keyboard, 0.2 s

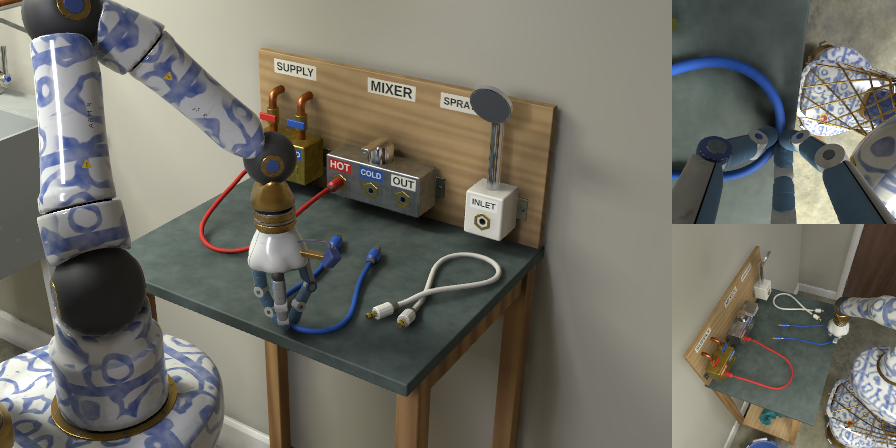R -82 739 1136, 5 100 -6, -86 1 -51, 1, tips 0 -16 148, 5 1 148, -5 2 148. Base. Camera 763, 0 46 89, 100 1 0

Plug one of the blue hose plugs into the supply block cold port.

> a5 f3 s7 e2 z58
